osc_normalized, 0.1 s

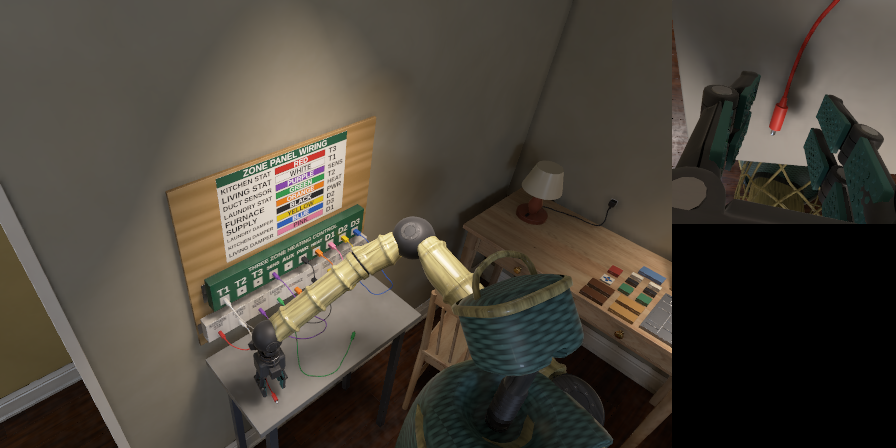R 553 315 58, -1 0 -100, 19 -98 0, 48. Camera -235 454 1332, 72 -29 -63, -34 -94 5

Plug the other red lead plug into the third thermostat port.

[0.002, -0.006, -0.017, 0.000, 0.000, 0.000, 0.65]
